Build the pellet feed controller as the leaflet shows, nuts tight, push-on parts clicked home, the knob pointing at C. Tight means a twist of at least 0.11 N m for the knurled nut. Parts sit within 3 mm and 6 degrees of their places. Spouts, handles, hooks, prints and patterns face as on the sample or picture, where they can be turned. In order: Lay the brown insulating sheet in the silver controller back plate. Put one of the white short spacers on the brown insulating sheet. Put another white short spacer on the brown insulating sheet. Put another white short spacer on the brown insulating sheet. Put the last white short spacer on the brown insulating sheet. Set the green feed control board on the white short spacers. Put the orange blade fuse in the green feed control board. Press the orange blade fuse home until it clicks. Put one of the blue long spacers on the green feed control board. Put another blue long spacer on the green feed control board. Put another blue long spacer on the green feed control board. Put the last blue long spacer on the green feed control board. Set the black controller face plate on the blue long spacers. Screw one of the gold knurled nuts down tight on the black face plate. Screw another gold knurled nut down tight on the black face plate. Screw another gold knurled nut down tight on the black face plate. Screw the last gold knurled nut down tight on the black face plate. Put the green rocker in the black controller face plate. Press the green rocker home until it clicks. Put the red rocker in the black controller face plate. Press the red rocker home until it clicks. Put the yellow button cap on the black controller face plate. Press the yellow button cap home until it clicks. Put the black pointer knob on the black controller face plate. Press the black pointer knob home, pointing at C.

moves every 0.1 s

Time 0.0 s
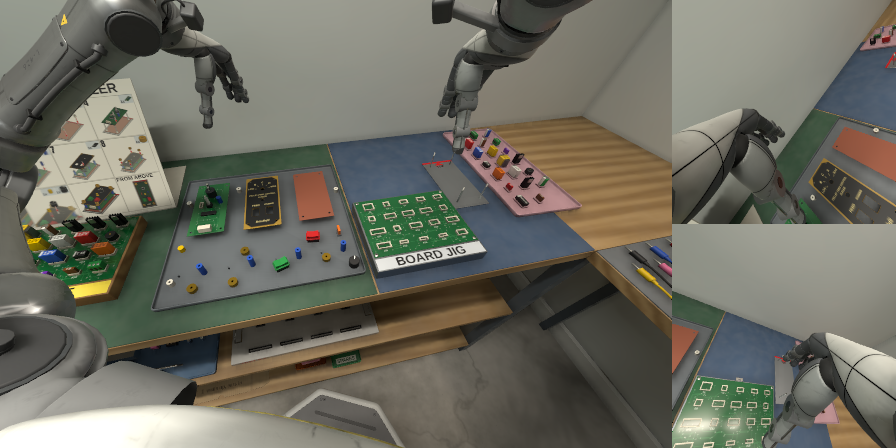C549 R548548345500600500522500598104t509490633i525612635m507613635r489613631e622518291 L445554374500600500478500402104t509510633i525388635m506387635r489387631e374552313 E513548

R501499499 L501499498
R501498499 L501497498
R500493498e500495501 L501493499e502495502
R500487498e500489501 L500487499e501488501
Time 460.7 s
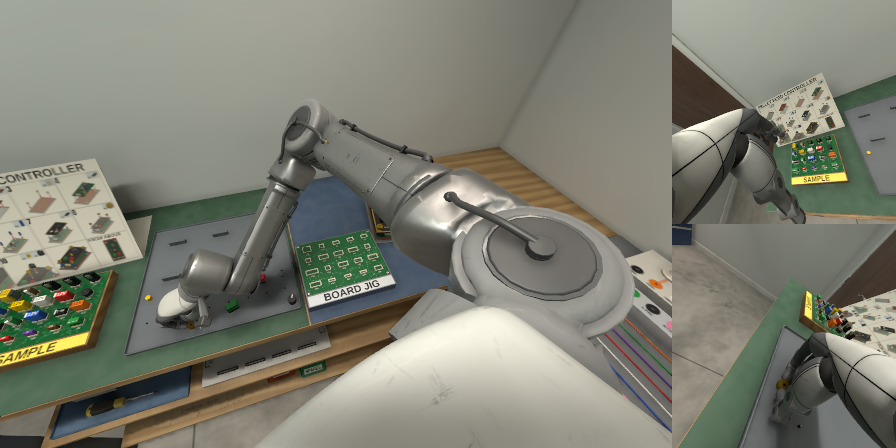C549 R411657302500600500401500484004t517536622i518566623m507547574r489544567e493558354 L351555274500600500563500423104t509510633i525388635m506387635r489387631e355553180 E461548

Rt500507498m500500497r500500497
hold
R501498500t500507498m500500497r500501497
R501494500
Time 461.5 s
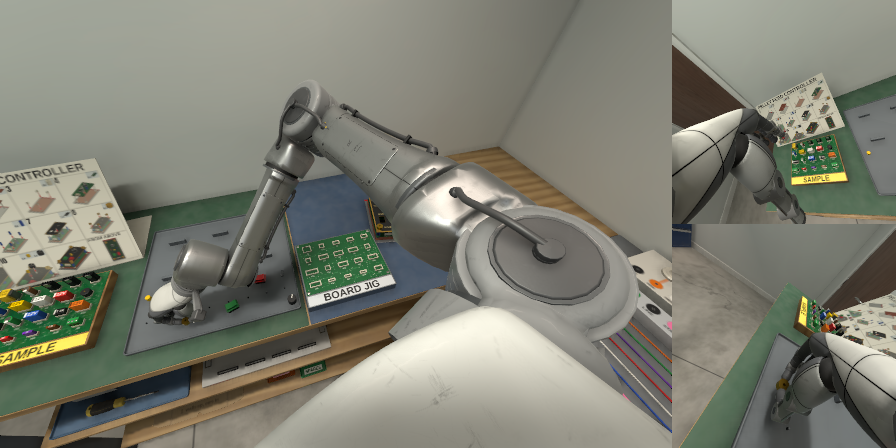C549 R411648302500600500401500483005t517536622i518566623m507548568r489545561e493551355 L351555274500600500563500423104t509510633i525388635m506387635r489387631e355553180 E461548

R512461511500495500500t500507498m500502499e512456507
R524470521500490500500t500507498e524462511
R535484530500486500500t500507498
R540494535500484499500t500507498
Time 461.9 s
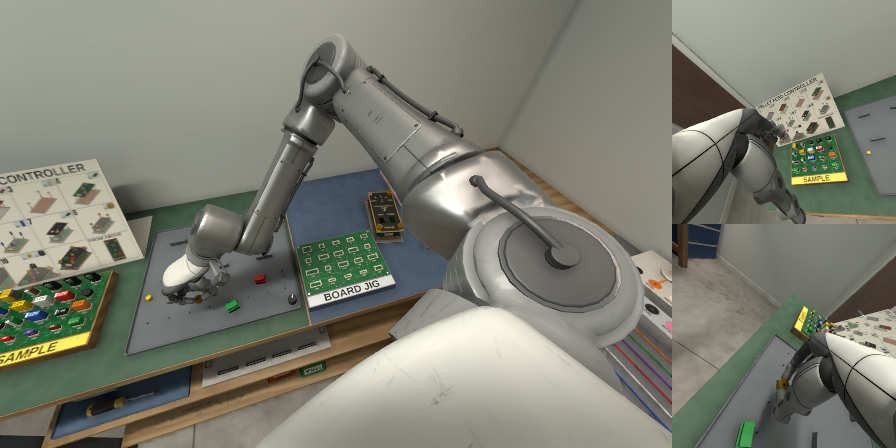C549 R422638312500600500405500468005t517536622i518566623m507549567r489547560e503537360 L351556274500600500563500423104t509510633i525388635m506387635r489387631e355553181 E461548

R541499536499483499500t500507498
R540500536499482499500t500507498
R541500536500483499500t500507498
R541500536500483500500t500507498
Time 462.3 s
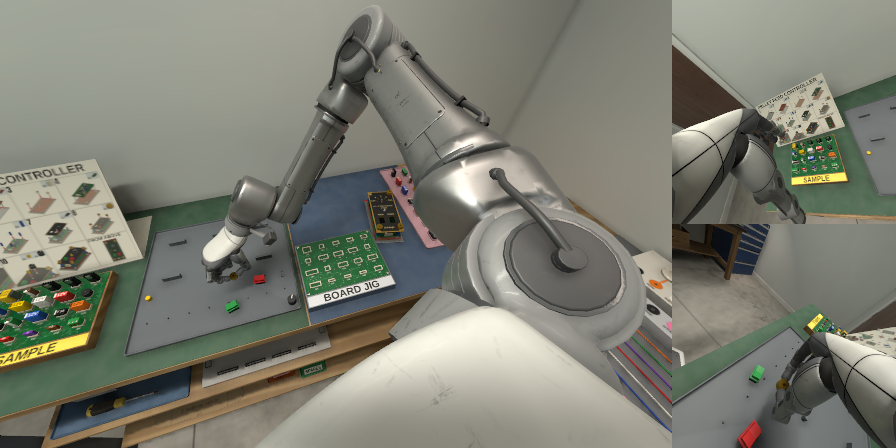C549 R439638327500600500416500445005t517536622i518566623m507549567r489547560e517529363 L351556274500600500563500423104t509510633i525388635m506387635r489387631e355553180 E461548

R541500536500483500500t500507498
R541500537500483499500t499507498
R541500537500483499500t499507498e517493501
R541500536500482499500t499507498e524505504
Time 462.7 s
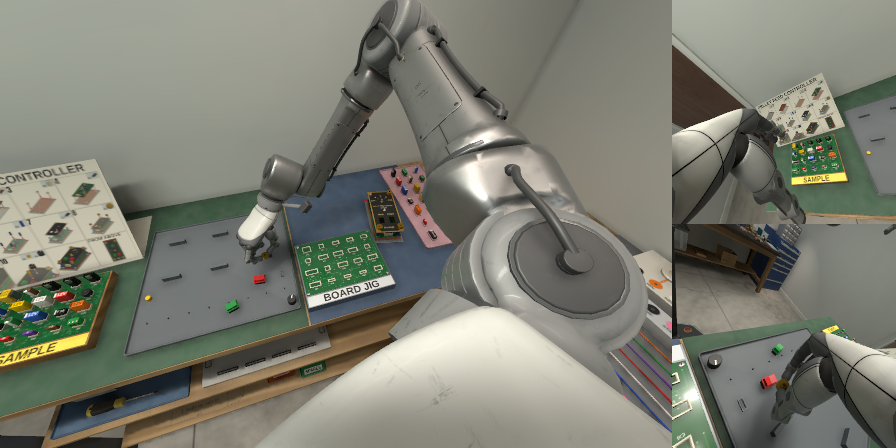C549 R455637343499600500433499426005t517536622i518566623m507549567r489547560e528524364 L351556274500600500563500423104t509510633i525388635m506387635r489387631e355553180 E461548

R541501536500482499500t499507498e527512505
R541501537500483499500t499507498e528517505
R541501537500483498500t499507498e526519504
R542501536500483498500t499507498e525521503
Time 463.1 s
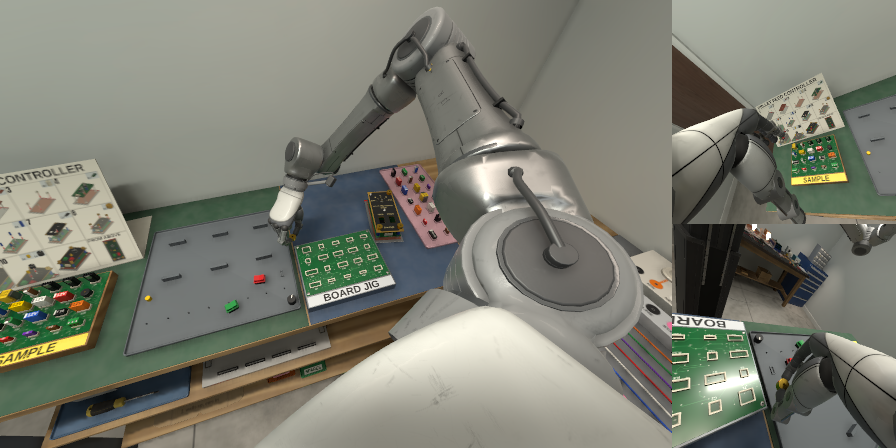C549 R472637358499600500454500411005t517536622i518566623m507549567r489547560e541530366 L351555274500600500563500423104t509510633i525388635m506387635r489387631e355553180 E461548

R541501536500483499500t499507498e524522502
R541501536500483499500t499507498e518519501
R541501536500483499500t499507498
R541500536500483499500t499507498
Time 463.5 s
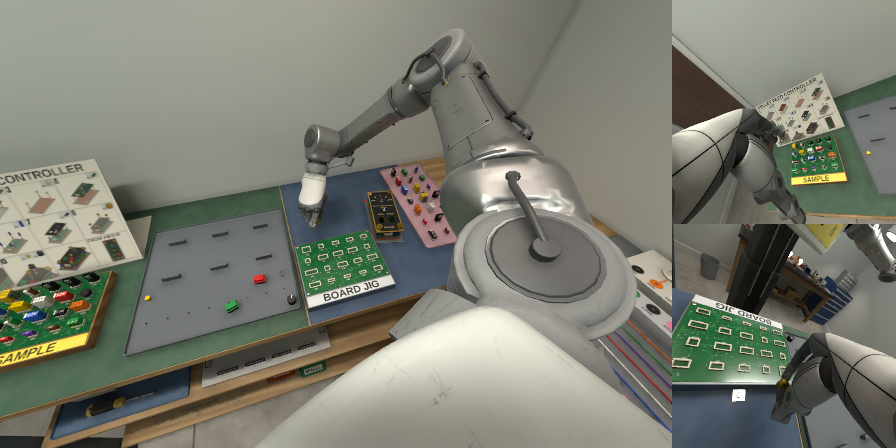C549 R489638373499600500477499403005t517536622i518566623m507549567r489547560e551536366 L351555274500600500563500423104t509510633i525388635m506387635r489387631e355553180 E461548

R540500536501483499500t499507498
R540500536501483499500t499507498
R540500535501483498500t499507498
R541501535501482498500t499507498e496516502
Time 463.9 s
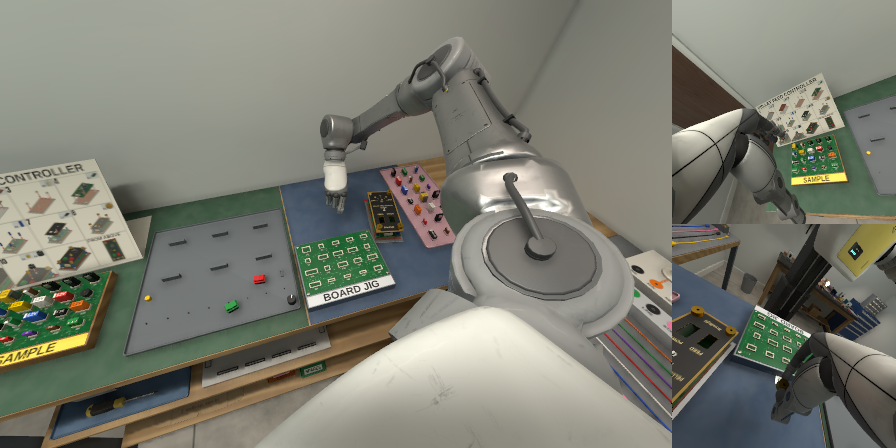C549 R506637389500600500502500400005t517536622i518566623m507549567r489547560e552539366 L351555274500600500563500423104t509510633i525388635m506387635r489387631e355553180 E461548

R541501536500482499500t499507498
R541501536500483499500t499507498
R539500535501483499500t499507498
R537500532501484499500t499507498
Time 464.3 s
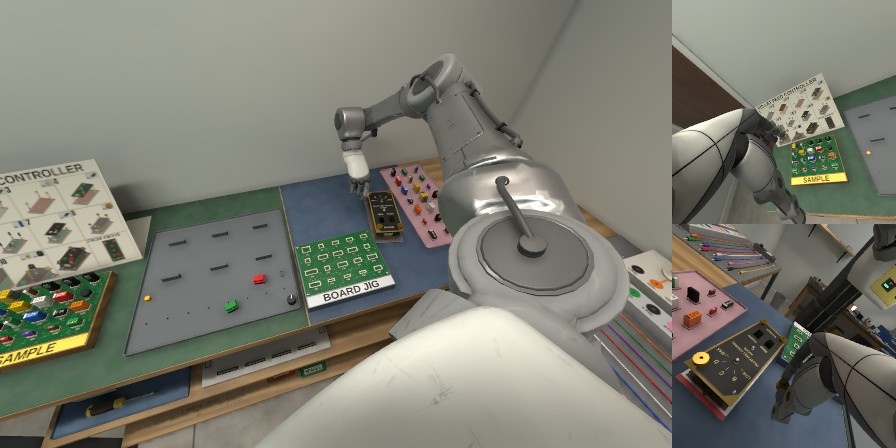C549 R522638404499600499527500404005t517536622i518566623m507549567r489547560e551545366 L351555274500600500563500423104t509510633i525388635m506387635r489387631e355553180 E461548

R533501528501486499500t499507498
R526506521501489499500t499507498
R517510513501493499500t499507498
R509509506501496499500t499507498
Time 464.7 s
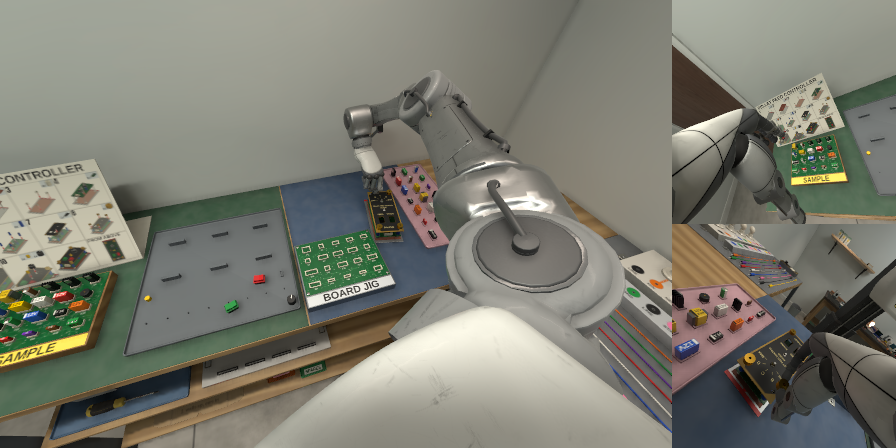C549 R532641412499600499539500408005t517536622i518566623m507549567r489547560e549551367 L351555274500600500563500423104t509510633i525388635m506387635r489387631e355553180 E461548

Rt499507498
Rt499507498
Rt499507498i501493498
Rt499507498
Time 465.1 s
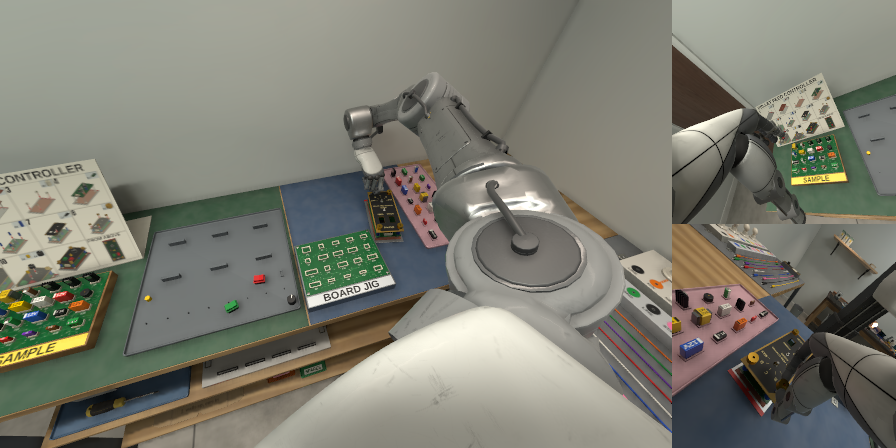C549 R532641413500600500540500408005t517536622i518566624m507549567r489547560e548552367 L351555274500600500563500423104t509510633i525388635m506387635r489387631e355553180 E461548

Rt499507498
R500499498t499507498
R500499497t499507498
Rt499507498
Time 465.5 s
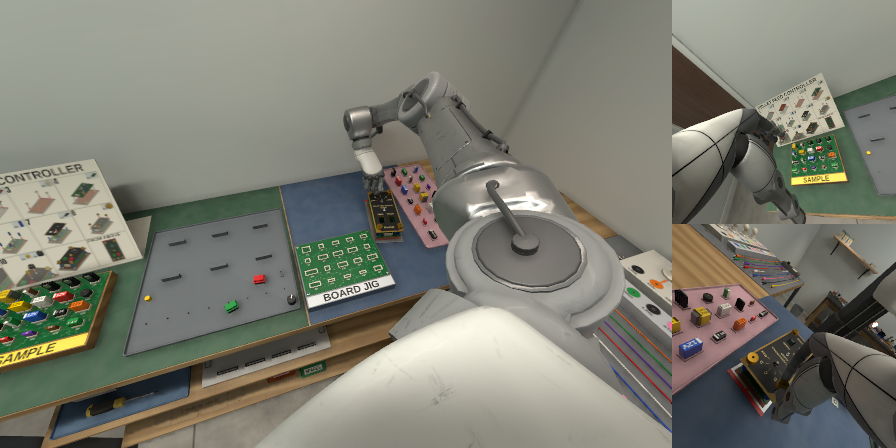C549 R532641412500600500540500408005t517536622i518566624m507549567r489547560e548552367 L351555274500600500563500423104t509510633i525388635m506387635r489387631e355553180 E461548

Rt499507498
Rt499507498
Rt499507498
R500500499t499507498
R499503499t499507498
R498505499t499507498
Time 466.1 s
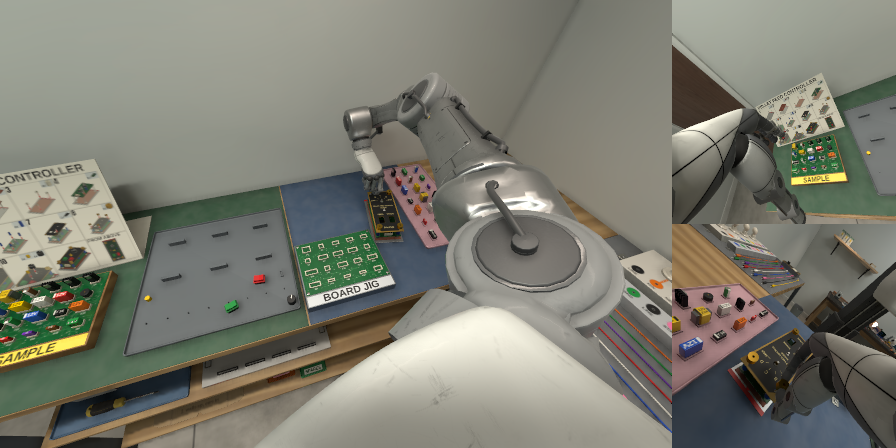C549 R532642413500600500540500408005t517536622i518566624m507549567r489547560e548553367 L351555274500600500563500423104t509510633i525388635m506387635r489387631e355553180 E461548

R499505499t499507498
R500503499t499507498
R502501498t499507498
R502500497t498507498
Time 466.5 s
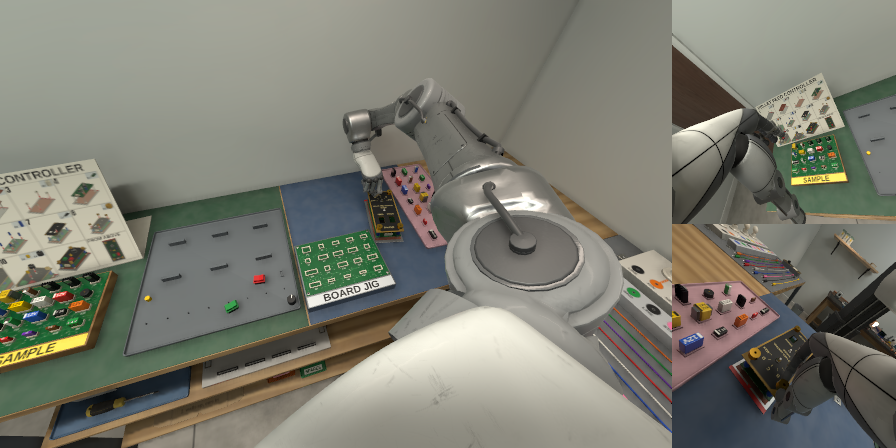C549 R532644413500600500540500408005t517536622i518566624m507549567r489547560e547554367 L351555274500600500563500423104t509510633i525388635m506387635r489387631e355553180 E461548

R501500497t498507498
Rt498507498
R499499498t498507498
R499499499t498507498
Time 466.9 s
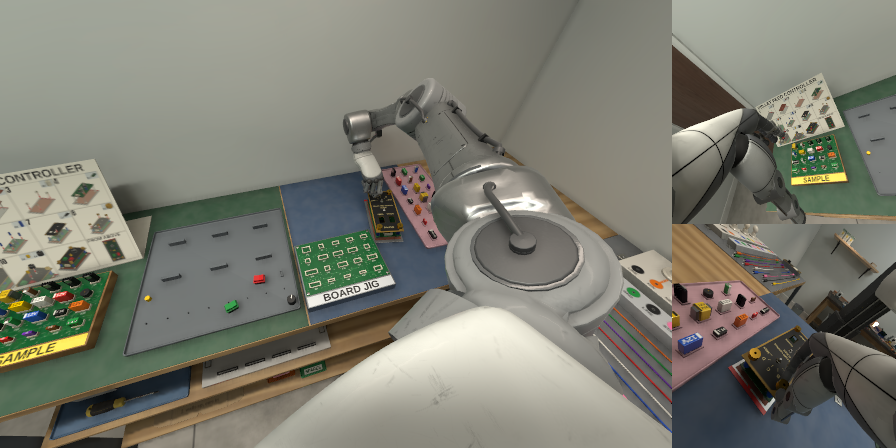C549 R531644412500600500540500408005t517536622i518566624m507549567r489547560e547554367 L351555274500600500563500423104t509510633i525388635m506387635r489387631e355553180 E461548

R499500500t498507498
R500500499t498507498
R501501498t498506498
R501501498t498506497i502492496
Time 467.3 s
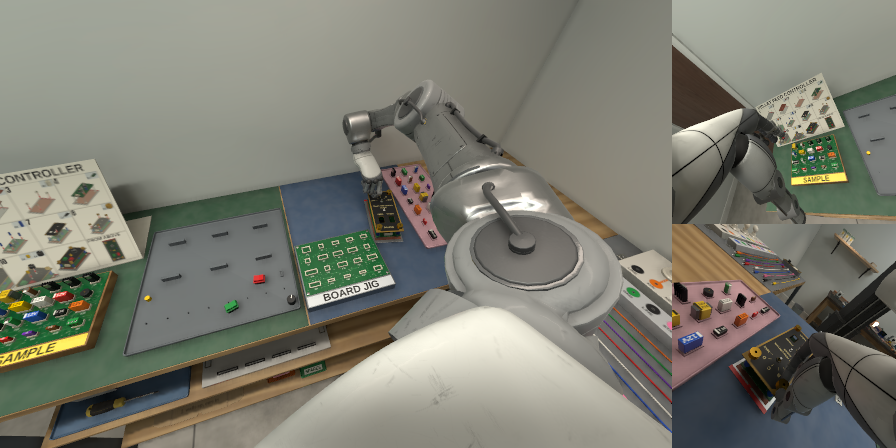C549 R531645413500600500540500408005t517536622i518566624m507549567r489547560e547555367 L351555274500600500563500423104t509510633i525388635m506387635r489387631e355553180 E461548

Rt498506498
Rt498507498
Rt498507498i501493497
Rt498507498
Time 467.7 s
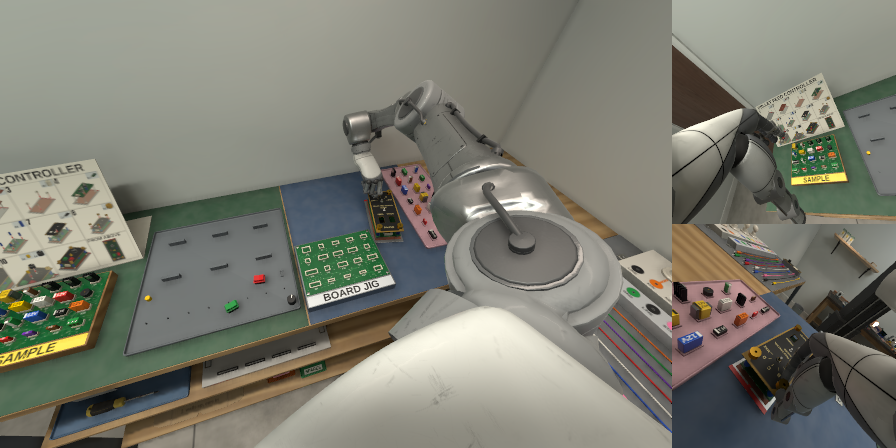C549 R531645413500600500540500408005t517535622i519565623m507549567r489547560e547555367 L351555274500600500563500423104t509510633i525388635m506387635r489387631e355553180 E461548

R500500499500512500500t498509497i501491496
R500500500500534500500t498510497
R501500501500550500500t498510497
R502499501500555500500t499509497i502490496
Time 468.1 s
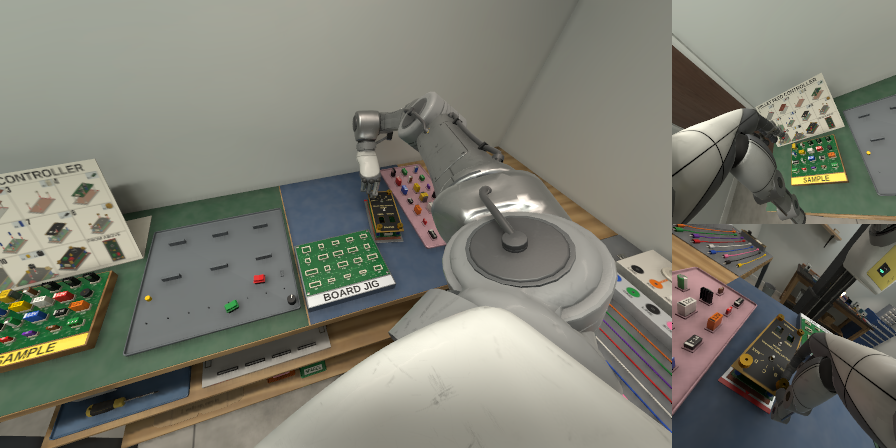C549 R531645413501600500498500400005t517536621i519566623m507549567r489547560e551561366 L351555274500600500563500423104t509510633i525388635m506387635r489387631e355553180 E461548

R503499500501555500500t499509497e539495494
R503499500501555501500t498509497
R503499500501556501500t498509498
R503499499500556501500t498509498
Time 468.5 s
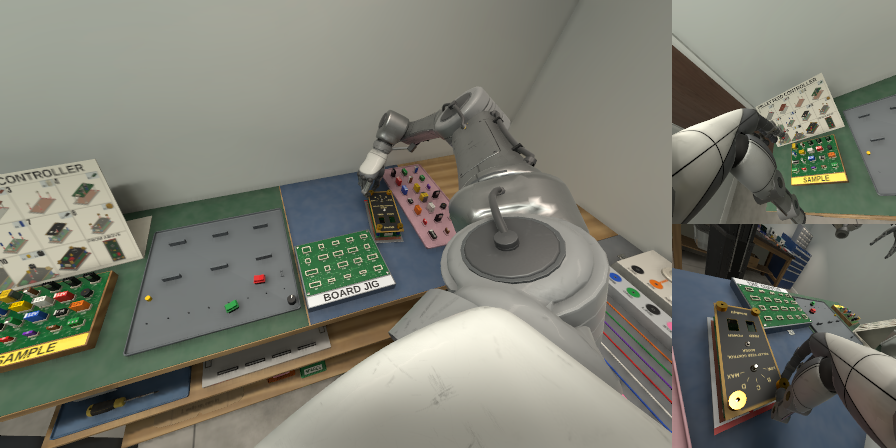C549 R532645413502600500426501432005t517537621i519566623m507549567r489547560e571556362 L351555274500600500563500423104t509510633i525388635m506387635r489387631e355553180 E461548

R503499498501556501500t498509497
R504499498501556501500t498509497e546472478
R503499498501556502500t498509497e538474479
R503500497501556501500t498509497
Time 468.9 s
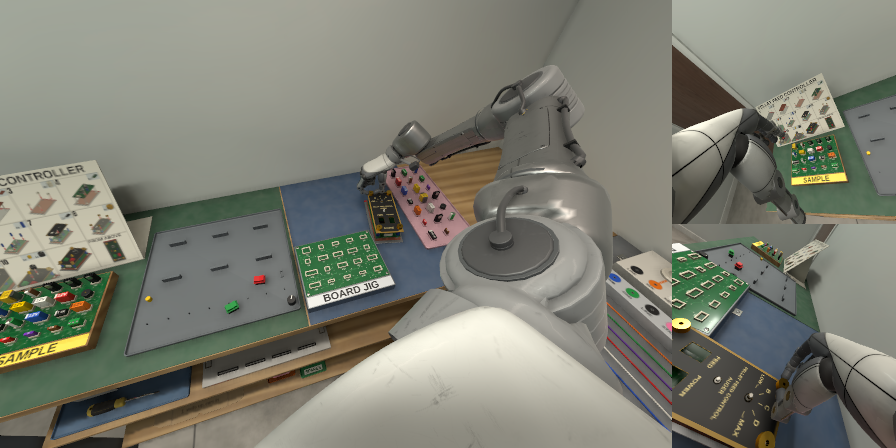C549 R532646413501600499400501508005t517536622i519566623m507549567r489547560e590545353 L351556274500600500563500423104t509510633i525388635m506387635r489387631e355553180 E461548

R502499496501556500500t498509497
R502499496501555500500t498509497
R501499496501555501500t498509497
R501499496501556500500t498509497
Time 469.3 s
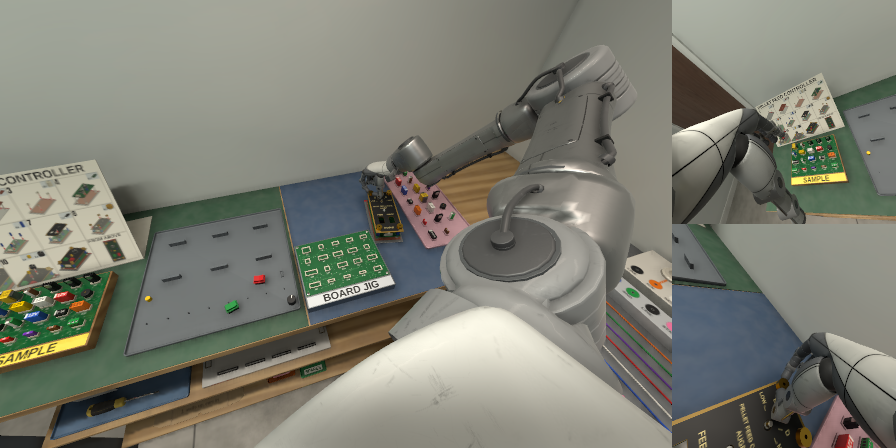C549 R532646413499600499438501579005t517536622i519566623m507549567r489547560e597538348 L351556274500600500563500423104t509510633i525388635m506387635r489387631e355553180 E461548

R501499496501556499500t498509497
R500499496501555499500t498509497
R499499496500555499500t498509497
R499500496500555499500t498509497e464510522
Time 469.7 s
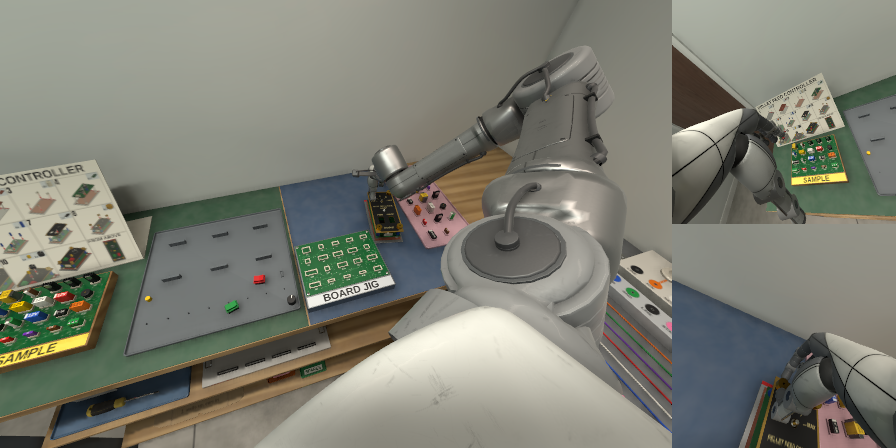C549 R532646413498600500516501599005t517536622i519566624m507549567r489547560e591539352 L351556274500600500563500423104t509510633i525388635m506387635r489387631e355553180 E461548

R499500496500555498500t499509497
R499499497500556498500t499509497
R499499498499556498500t499509497e457512519
R499499498499556498500t499509497
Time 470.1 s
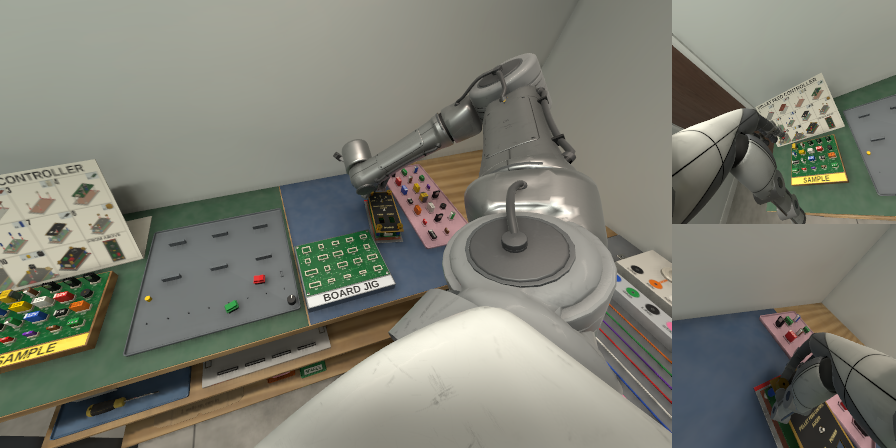C549 R532645412498600500583501556005t517536622i519566623m507549567r489547560e575543361 L351556274500600500563500423104t509510633i525388635m506387635r489387631e355553180 E461548

R499499498499543498500t499509497i501490496
R499499498500521499500t499510497
Rt499510497
Rt499509497
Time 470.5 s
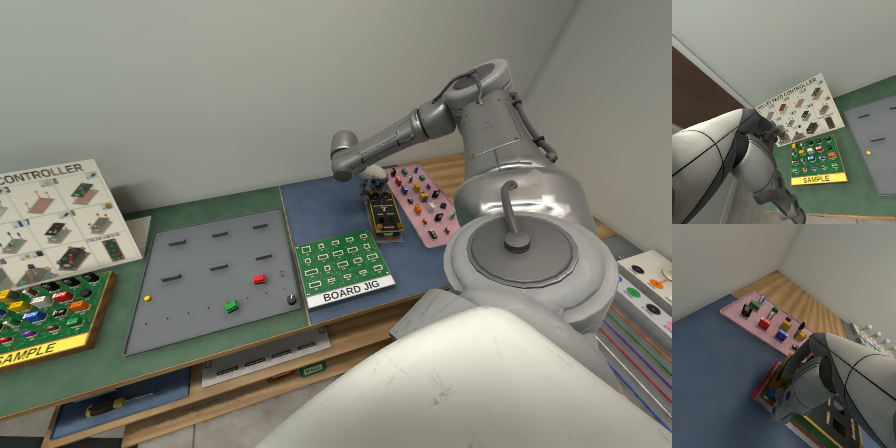C549 R532645412499600501598501520005t517536622i519565623m507549567r489547560e568546363 L351555274500600500563500423104t509510633i525388635m506387635r489387631e355553180 E461548

Rt499509497
Rt499505498i500495498
Rt500500501i500499500
Rt500499500i500501500
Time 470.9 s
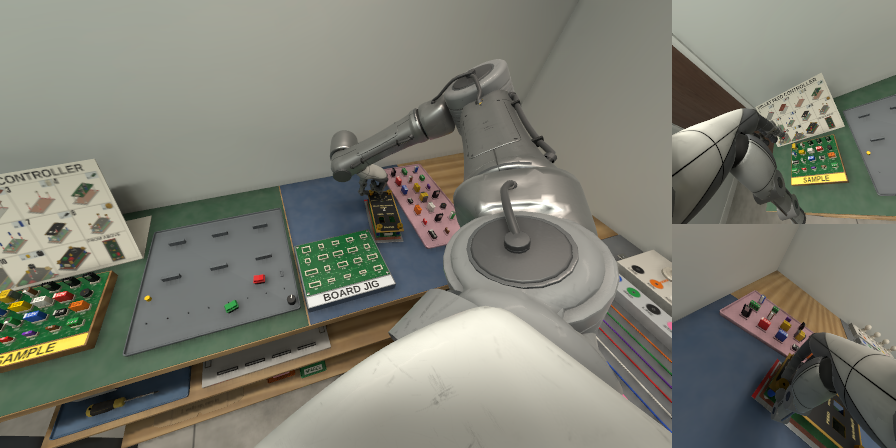C549 R532645412500600500598500520006t517536622i519566624m507549567r489547560e568546363 L351555274500600500563500423104t509510633i525388635m506387635r489387631e355553180 E461548

Rt500499500
Rt500499500
Rt500499500i500501500
Rt500496500i500504500
Ri500505500
hold
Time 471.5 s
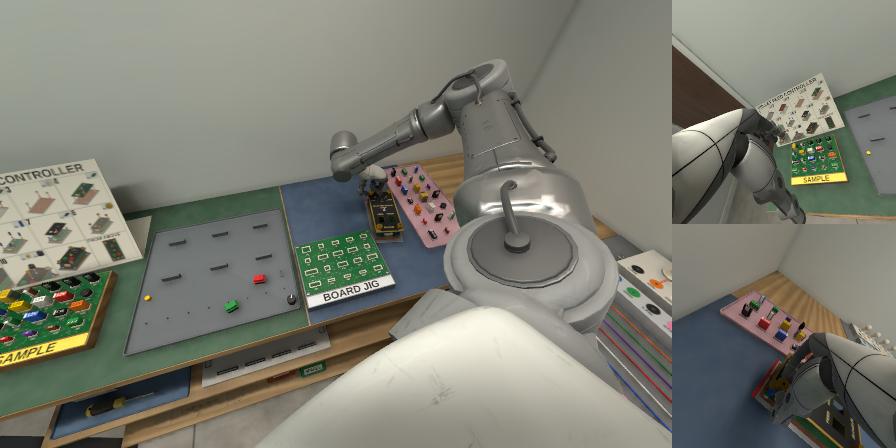C549 R532645412500600500598500520012t517532622i519571624m507549567r489547560e568546363 L351555274500600500563500423104t509510633i525388635m506387635r489387631e355553180 E461548

Ri499501500m500499505r500498505
R501498499500488500500t500499500m500498508
R502498500500466500500t500499500m500499509r500499506e518492494
R503498500500451500500m500499507r500499506
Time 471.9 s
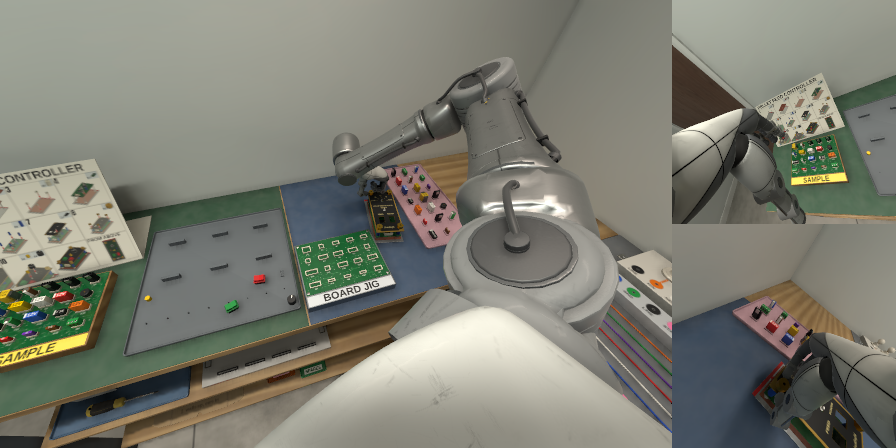C549 R532645412500600500591500541013t516530622i518572624m507547575r489545565e572544362 L351556274500600500563500423104t509510633i525388635m506387635r489387631e355553180 E461548

R502498499500446500500t500499500m500500505r500499505
R502498498500444501500r500499504
R501499499500444501500e536488481
R501499499500444501500
